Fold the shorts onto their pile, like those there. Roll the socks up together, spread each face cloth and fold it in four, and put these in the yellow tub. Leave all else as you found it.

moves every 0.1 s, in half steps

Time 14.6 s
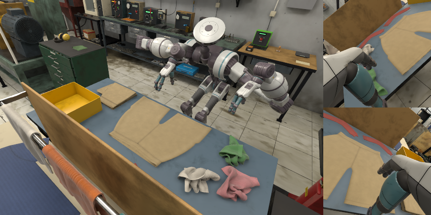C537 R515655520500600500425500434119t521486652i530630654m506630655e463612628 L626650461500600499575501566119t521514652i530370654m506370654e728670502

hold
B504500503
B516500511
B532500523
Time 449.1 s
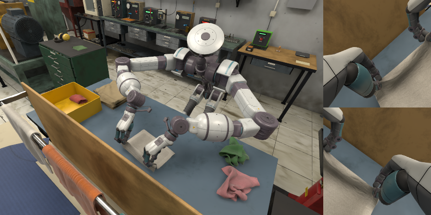C537 R457689417491598483452481415000t522551651i529573654m506570653e431637557 L496687383485598489579519558000t522449651i529431654m506433653e640645412

R527484529485500510500 L527484529489500517500
R526492528486500509500 L527494527490500513500
R523496525487500507500 L523494525492500511500t503477491
R516498521490500504500 L516498521494500509500m500506497
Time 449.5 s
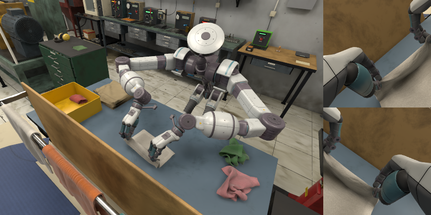C537 R462686422485595473453469417000t522551651i529573654m506570653e430639563 L501685389475595481576531557000t522449651i529430654m506433653e650648413

R511498514494500503500 L511498514496500507500i500518493
L506500508t503477490
R503502503500500500500 Lm500507497
Lt503476490
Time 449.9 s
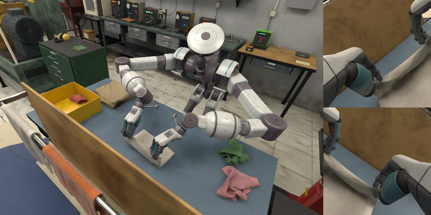C537 R464686424483594470454466418000t522551651i529573654m506570653e429640565 L502684391472594479575535556000t522449651i531431654m506433653e653649414

hold
Li498517493
Li498518493
hold
Lm501508497
Lt503475489i499518492
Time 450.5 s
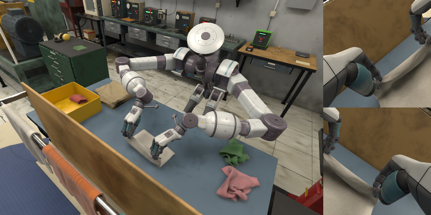C537 R464686424484594470454466418000t522551651i529573654m506570653e429640565 L502684390472594480575535556000t521449652i530432654m505434653e653649414

R500500500499500501500
R506502506497500503500 L506502506497500503500
R510506513493500504500e499502507 L511504511494500506500i498518492
R517508522489500506500 L520508520493500510500e531512508
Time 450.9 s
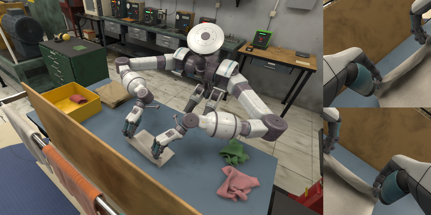C537 R465686425482593467454462419000t522551651i529573654m506570653e429640566 L503685392470593477574538555000t521449652i530432654m506434653e655650414

R523508528486500509500 L526508525490500513500
R526512531486500509500 L527512529489500514500
R527516529486500509500 L527516532490500513500
R524518527486500509500 L524516529490500513500
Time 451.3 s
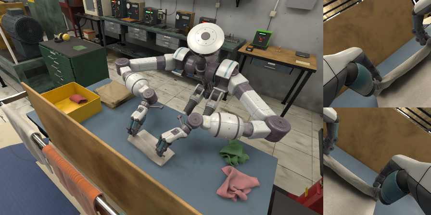C537 R470688431476588458457452424000t522552651i529573654m506570653e428645570 L509687397461588471570548552000t521449652i529432654m506434653e663654417

R521518527487500507500 L523516528492500511500
R523518525487500507500 L523518525492500511500
R521518524489502506500e499524513 L521518524492500511500
R520522522490500507500e501520507 L520522522493502510500
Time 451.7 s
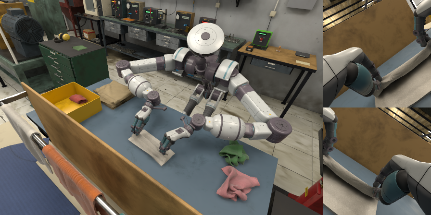C537 R474691436473583451459444428000t522552651i529573654m506570653e428651574 L513690402455582466566557549000t521449652i529432654m506434653e670660420

R517522520492500506500 L517522520494502509500
R514522517493500504500 L516520515496500507500e520514511
R511520514494500503500 L511518514497500506500
R507514510 L509512511497500503500
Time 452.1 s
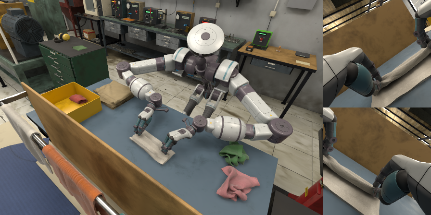C537 R477695439470579447461439431000t522552651i529573655m506570653e429655575 L515694405451579464564561547000t520449652i529432654m506434653e674664422

R506510506499500501500 L506512506499500501500
R503504503 L503506503
hold
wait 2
R499498499t502520492i500482493m500495498 L499498499t504477491i500517493m501506497
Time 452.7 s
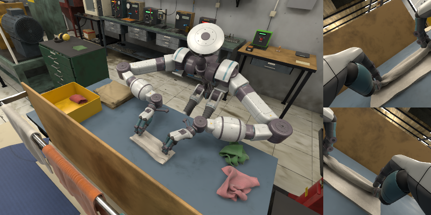C537 R478696439470579446461439431000t522552651i529573655m506570653e429656576 L516695406450579464563561547000t520449652i529432654m506434653e675665423

R499496496t501510496i501489496m500498499 L497496497t503487495i500510496m500503498
R497496494t499495501i501498499m500503501 L496496496t501503500i500498499m500495500
R497496494t499491502i501500500m500503501 L496496496t500505501i500498500m500497501
R497496494t498486502i500504500m500506501 L494496497t500509501i500495500m500493501
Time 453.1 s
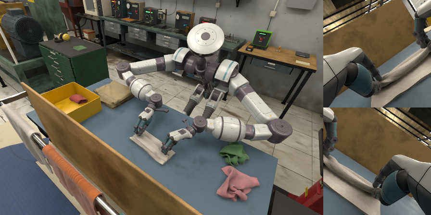C537 R477695439470579446461439431005t522547652i530573654m506573654e429656575 L515694405451579464563561547000t521451652i530431654m506431654e674665423

R499494496t499491502i500503501m500503501 L494496497t500507502i500496501m500496501
R497496497t500494500i500505500m500504500 L496496496t500507501i500494501m500495500
R496496496t500499500i500502500m500501500 L496496496t500502500i500498500m500499500
R496496496t500497500i500504500m500504500 L497496497t500504500i500496500m500496500
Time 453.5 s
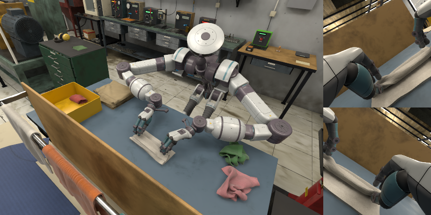C537 R477694438470579446461439431020t521538653i530578654m506578654e429656575 L514693405451579464563561547014t521459653i530425655m506425654e673664422

R499496496t500499500i500501500m500502500 L496496499t501500500i500499500m500499500
R499496496t500496500i500504500m500505500 L496496499t500503500i500497500m500496500
R499496496t500493500i500507500m500507500 L494496497t500506500i500494500m500494500
Lt500509500i500491500m500491500
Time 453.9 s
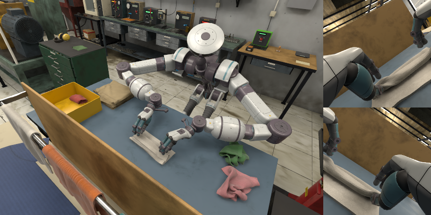C537 R476694437470579446461439431029t521533653i530583655m506583654e429655574 L514692404451579464563561547022t521463653i530421655m506421654e673664422

L499498499t500507500m500493500
Lt500504500
R500500500
hold
R499500499501500499500 L500502500501500499500
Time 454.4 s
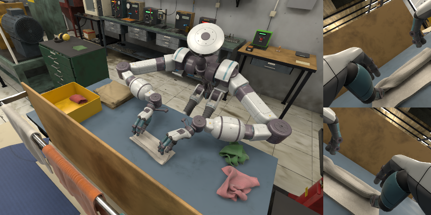C537 R476693437470579446461439431036t521530653i530586655m506586654e429655574 L513692404450579464563561547035t521470653i530414655m506414655e672664422

R500500500507500496500e499484496 L500502500504500493500
R500500500514500491500e500472489 L500502500510500487500
R501498499521500487500 L500502500514500480500
R501498499525500486500 L500506500518500476500
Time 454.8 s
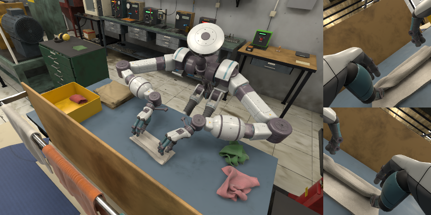C537 R476694437474585453458447427036t521530653i530586655m506587654e428651573 L514693404457585468568553550035t521470653i530414655m506414655e670661420

R501498499530500484500 L500502500521500473500e469452480
R500500500531500483500 L500502500522500472500
R501498499532500481500 L499500499522500469500
R500500497534500480500e504460473 L496502499524500467500
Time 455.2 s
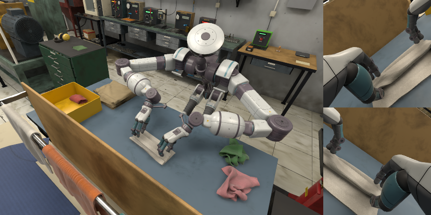C537 R477695438484595472453468418036t521530653i530586655m506587654e429645569 L514694405474595481576532556036t521470653i530414655m506414655e664652417

R499500496535500478500 L494500497525500466500
R499502496535500478500 L496502499524500467500
R499502496532500481500 L499502499522500469500
R500500497527500484500 L499500501518500476500
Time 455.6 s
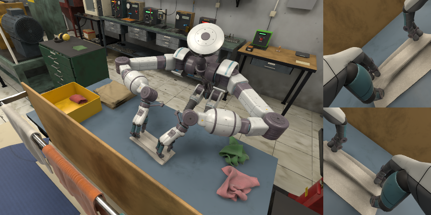C537 R477696438498600496451495413036t521530653i530586655m506587654e430639563 L515695405496600497580505559036t521470653i530414655m506414655e654646414

R504498501520500489500 L501498504514500483500
R509498508513500493500e503486489 L506498508508500489500e486484497
R513498513510500496500 L511498514506500491500
R516498518507500496500 L516500518504500493500
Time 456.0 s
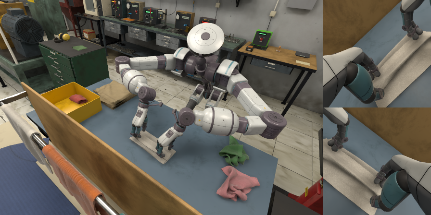C537 R479695439504600507451508413036t521530653i530586655m506587654e431636560 L516695407506600505580493559036t521470653i530414655m506414655e650643413

R519500521506500497500 L519502521504500493500
R520500522506500497500 L519500521506500494500
R520500520507500496500 L517498522506500494500
R519498518507500496500 L519498521504500493500
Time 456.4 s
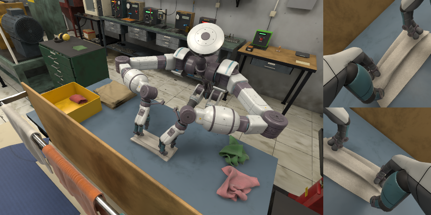C537 R483695444506599511451512414036t521530653i530586655m506587654e430636561 L520695411510599508580488559036t521470653i530414655m506414654e651643413

R519498518508500497500 L516498521506500491500
R517496520508500497500 L516498518
R514496517506500497500e500490500 L514496517504500496500
R513490513503500497500 L514490514
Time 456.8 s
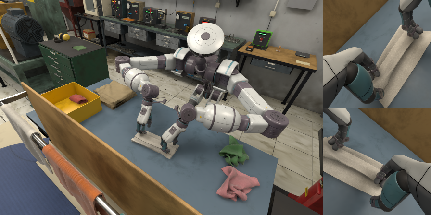C537 R486695448509598515451518415036t521530653i530586655m506587654e430635561 L523694415514599510579483559036t521470653i530414655m506414654e652642413

R511480511 L510478513e506484500
R509470511500500500500 L507470510499500501500e507480501
R506464508497500503500 L506464506
R504466504 L504466504497500503500
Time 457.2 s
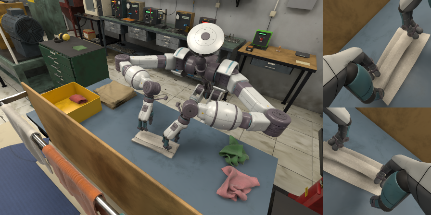C537 R488689450508599515451517414036t521530653i530586655m506587654e430632562 L525689417513599510579483559036t521470653i530414655m506414654e653639413

R503476503496500501500 L503474503
R500486500 L501486501499500501500
hold
R500498500
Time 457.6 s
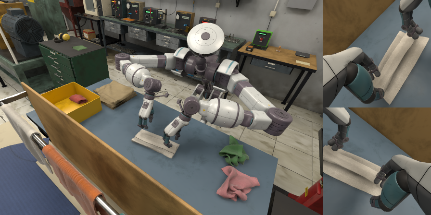C537 R488686450508599513451515414036t521530653i530586655m506587654e430631562 L525685418512599509579485559036t521470653i530414655m506414654e654638413

hold
hold
R493502485500494500500t501502500i500498500m500498500 L494502494500496500500t500499500i500502500m500502500
R484504468500486500500t501505500i500497500m500499500 L487504490500492500500t500496500
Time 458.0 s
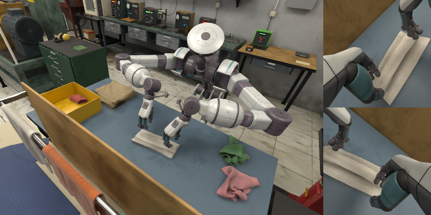C537 R487686448507599513453515413034t521531653i530585655m506586654e430631562 L525685417512599509578485560034t521469653i530415655m506415654e654638413

R476508448500480500500t501514497i499492498m500496499e505504480 L479508485500486500500t500498500i500501500m500501500
R470510437499478501500t500502500i500498500m500497500e507504476 L474510480499484501500t501493498i500504499m500501499
R467510431497476500500t500501500i500497500m500496500e510508470 L473512479499482501500t500498500i500502500m500501500
R468512432497476500500t500499502i500498501m500495501e510512470 L474514480499484501500t500497500i500504500m500505500
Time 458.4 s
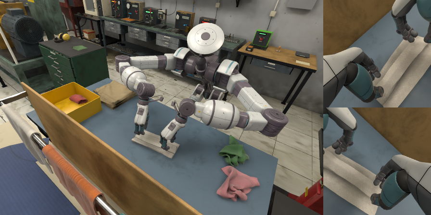C537 R482687438505599514466515407025t522537653i530581654m506582654e432632557 L520687414511599510572485567027t522464653i530418654m506416654e649639412

R471514438497476500500i500496500e511512469 L477516483499484501500i500504501m500508501
R476516448497480500500t500503500i500496500m500495500 L480516483499486501500t500497500i500505500m500505500
R481516459497486500500t500506500i500495500m500494500 L484514487499490501500t500496500i500506500m500505500
R486518472497490500500m500494500 L489516492499494499500i500506500m500506500
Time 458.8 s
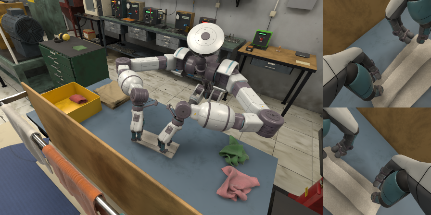C537 R477691426503599514480515403013t522541653i530575655m506574655e434635551 L516691410509599511565486574016t522461653i530425655m506424655e644640412

R491518483499494501500t500505500i500495500m500494500 L493516496499496499500t500496500i500506500
R496518493t500505500i500495500m500494500 L497518500t500496500i500506500m500506500
R500520497t500505500i500495500m500494500 L500520500t500496500i500506499m500506499
R501520501t500505500i500495500m500494500 L501522501t500496500i500506499m500506499e506504500
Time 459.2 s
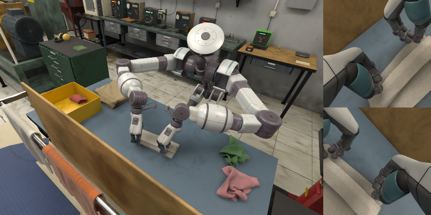C537 R476695425503599514482514403001t522547654i530569655m506567655e434637550 L515694410509599511564486575004t522456653i530432655m506432654e643642412

R501520501t500505500i500495500 L500522500t500496500i500505500m500505500
R500518500t500506498i500496499m500497499 L500518500t500496500
R499514499t501515495i500490496m501494497 L500514500t499496500i500505500m500504500
R500512500t502524490i499484493m501492496 L500510500t500495500m500504500
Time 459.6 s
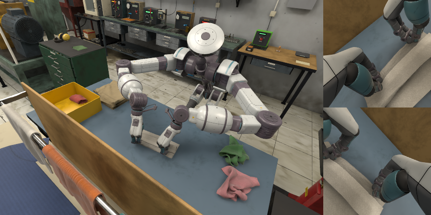C537 R476697425502599514482514403000t521552653i530565654m506561653e434639550 L515697410509599510564486575000t521453654i530437655m506437654e643643412

Rt503528488i499482492m501492496 Lt500494500
Lt500494500
Lt500495498i500502499
Lt501483494i499510496m501505498
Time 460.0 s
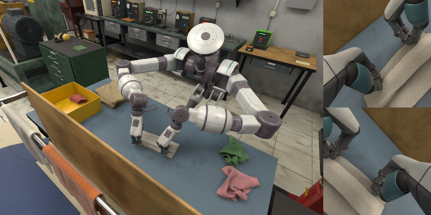C537 R476698425502599514481514403000t522554652i532564654m507560653e434639550 L515697410509599511564486575000t521451654i530438655m506439655e643643412

Lt503473489i498517493m501508496
Lt504469487i498521491m501509495
hold
L501506499
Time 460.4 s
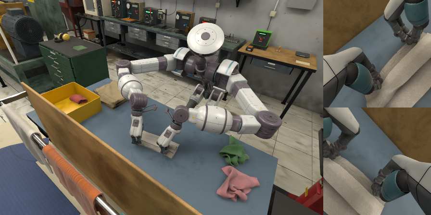C537 R476698425503599514481514403000t522554652i532564654m507560653e434639550 L515698410509599511564486575000t520449653i530439654m507442654e643643412

hold
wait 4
R500502503497500500500t503524490i497484493m500494497 L503506503499500501500t504473488i498517492m500506496
R500502506494500500500t502514495i497490496m500498499 L504506504496500504500t503482493i498511495m500502498
R500502508494500500500t500498499i498501499m499507501e494496514 L506506506496500504500t502497498i500498499m499494500
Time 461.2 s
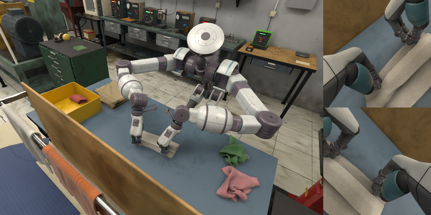C537 R476698425502599512481512402000t522554652i532565654m506560653e434640551 L515698411508599509564488576000t519448653i527437655m506441653e644643412

R501500507496500501500t500496500i499501500m499506501 L507506507496500504500t502500500i502498500m500495501
R501500507496500501500t500493500i499505500m500508501 L507506507t502504500i501494500m500492501
R500500506496500501500t500496501i499503501m500504501 L506506506497500503500t502504501i501497500m500495501
R500502506t500494501i500505501m500506501 L506506506t502509501i501493499m500492501
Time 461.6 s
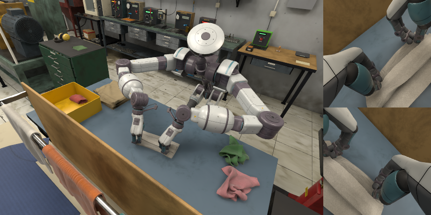C537 R477698427502600509481509402001t521547653i530569654m506568654e433639554 L516697412505600507565491576000t521449652i530433654m506434654e646644412

R500502506497500500500t500497500i500503500m500503500 L506506506499500501500i500495500
R501502507497500500500t500495500i500506500m500506500 L506506506t501512501i500492500m500491501
R500500508t500499500i500503500m500502500 L504506507499500501500t501511502i500493501m499492502
R501500507t500496501i500505500m500504501 L504506507t501514501i500490500m499489501
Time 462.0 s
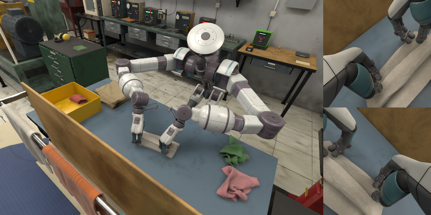C537 R477698428501600507481507402011t521543653i530574655m506574654e432640556 L517698413504600506565493576008t522456652i530427653m506427654e647644412

R500502506497500500500t500498500m500502500 L506506506t500513502i500491501m500491501
R500502506t500495500i500506499m500505500 L506506506499500501500t500515501i500489501m500488501
R500502506t500499500i500501500m500501500 L504506504t499513501i499490501m500490501
R501500507t500496500i500502500m500504500 L504508504t499514500i499488501m500488501
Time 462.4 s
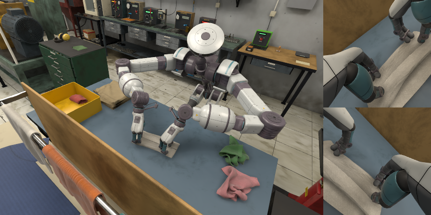C537 R477698429501600505481506402019t521539653i530579654m506577654e431640558 L518697414503600505565494576030t522468653i530418654m506417654e648644413

R501502507 L506508503t499512500i500489501m500490501
R500502506499500501500t500494500i500504500m500506500 L506508503499500499500t499513499i500488500m500488500
R500502506t500492500i500507500m500508500 L504508504t500513500i500487500m500487500
Rt500490500i500509500m500510500 L503508503500500500500t500512500i500487500m500486500
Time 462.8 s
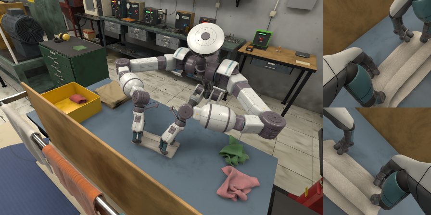C537 R477698431501600505481505402029t521533653i530583654m506583654e431640559 L519697415503600504565495576054t521480652i529406654m506406653e649645413

Rt500489500i500510500m500510500 Li500490500
Rm500507500 Lt500493500i500501501m500499501
Rm500505500 Lt501480499i500511500m500507500
Lt502470496i500518498m500513499
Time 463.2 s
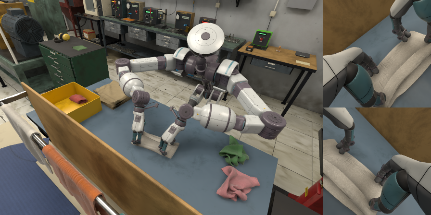C537 R477698431501600505481505402049t521523653i530592654m506592654e431640559 L519697415503600504565496576060t522481653i529402654m506400654e649645413

Rm500502500 Lt502471494i500519497m500512498
Rm500502501 Lt501484496m500508499
Rm500501501 Lt500498500i500504500m500505500
Ri500501501 Lt499505502i500499501m500503501
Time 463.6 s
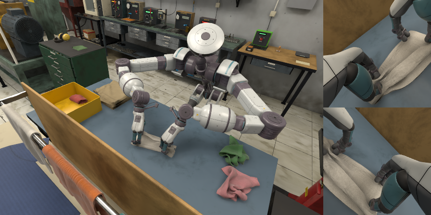C537 R477698431501600505481505402051t521523653i530593654m506595655e431640559 L519698415503600504565495576017t523454649i529421652m506414653e649645413

Lt499506503
Rm500499500 Lt499506503i500498502
Lt499506502m500501501
Li501498501m500502501
hold
Ri499500499m500499500 Lt500503501
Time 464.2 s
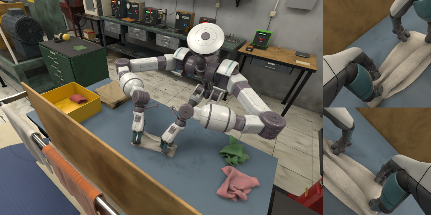C537 R477698431501600505481505402051t521522653i529593655m506594655e431640559 L519697415503600504565495576023t522461652i530420654m506416654e649645413

Lt500503501
R501502501t501498500i500503499m500502500 L501506501t500505501i500496501m500499500
R501502504t501499500i500501500m500501500 L504506504i500497501m500501500
R500502506499500499500t500496500i500505500m500505500 L506506506500500500500t500509501i500494501m500497500
R500502506t500499500i500502500m500502500 L506508506499500501500t500505501i500498500m500501500
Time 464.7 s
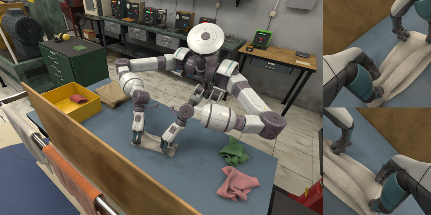C537 R477698432501600504481504402056t521520653i529597654m506597655e431641560 L520697416503600504565496576031t522466653i530416654m506414654e650645413

R501502507t500496500i500505500m500506499 L506508506t499508501i500495500m500497500
R503502506499500501500t500499500i500502500m500503499 L506508506t499505501i500497500m500499500
R501502504t500496500i500505500m500506500 L506508506500500500500t500509501i500493501m500496500
R500502506497500500500t500498500i500503500m500503500 L506508506499500501500t500507501i500496501m500498500
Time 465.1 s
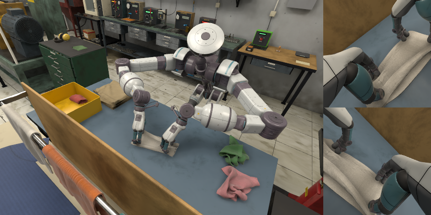C537 R478698433500600503481503402064t521518653i530601654m506602654e430641561 L521697417502600503565497576040t521472653i530412654m506411654e651645413

R500502506t500495500i500506500m500506500 L506508506t500509500i500493500m500495500e507496501
R500502506t500498500i500503500m500503500 L506508506t500506500i500496500m500498500
R500502506t500494500i500505500m500505500 L506508506t500509500i499493500m500496500
R500502506t500496500i500503501m500503501 L506510506499500499500
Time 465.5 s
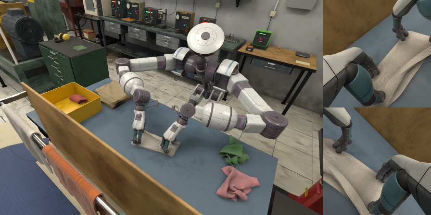C537 R478699434501600502481502402073t521513653i530606654m506607654e430641563 L521697418501600502565498576051t522478653i529406654m506406655e652644413

R501502507499500501500t500492500i501505501m500505501 L506510506t499510500i500492500m500494500
L504510504499500501500
R500502506t500494500i500505500m500505500 L506510503t499510500i500492500m500494500
R501502504i500505499m500505500 L507508504i500493500
